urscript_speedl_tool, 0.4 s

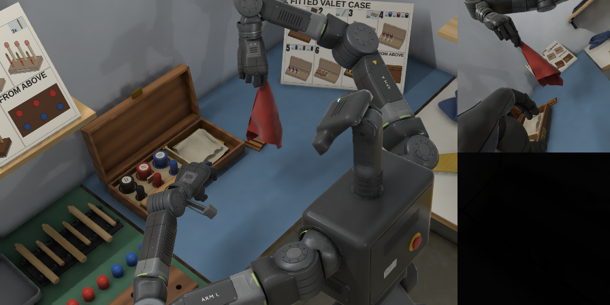R 25 1127 1445, -3 97 25, 12 26 -96, 0, tips 16 43 124, 28 49 125, 6 44 124, -10 43 56, -22 42 51. L -117 1304 1235, 19 87 46, -34 50 -80, 40, tips 15 -19 124, 24 -74 125, 6 -74 125, -10 -40 66, -21 -39 60. Base. Camera 1496, -3 69 72, 100 5 0

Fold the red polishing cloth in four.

speedl(in_tool([0.003, 0.003, 0.006, 0.04, 0.00, 0.00]), a=5) # right
rq_move(255) # right
set_thumb([0.000, 0.000, 0.000]) # right
set_index([0.000, 0.000, 0.000]) # right
set_middle([0.000, 0.000, 0.000]) # right
set_ring([0.000, 0.000, 0.000]) # right
set_little([0.000, 0.000, 0.000]) # right
speedl(in_tool([-0.001, -0.022, 0.018, -0.02, 0.13, -0.26]), a=5) # left
rq_move(162) # left
set_thumb([0.001, -0.008, -0.001]) # left
set_index([-0.001, 0.005, -0.002]) # left
set_middle([0.000, 0.005, -0.002]) # left
set_ring([0.000, 0.000, 0.000]) # left
set_little([0.000, 0.000, 0.000]) # left
set_base([0.000, 0.000, 0.000])
